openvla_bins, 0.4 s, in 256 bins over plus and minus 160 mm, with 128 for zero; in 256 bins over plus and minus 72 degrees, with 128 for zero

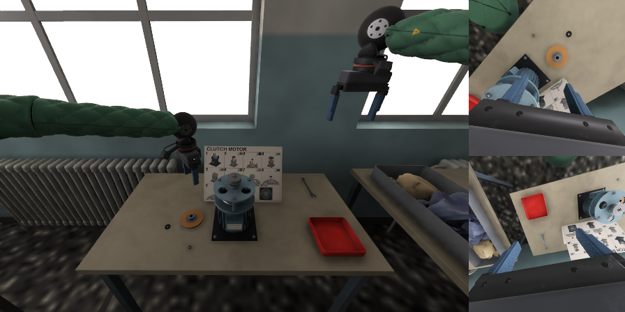R 344 -118 522, 0 86 51, -100 0 0, 110. L -168 79 690, 0 86 51, -59 -41 70, 72. Base. Head 0 30. Camera 705, 0 -86 -51

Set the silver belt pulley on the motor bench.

128 128 128 128 128 128 255 211 105 123 128 133 131 166 128 128 128 128 128
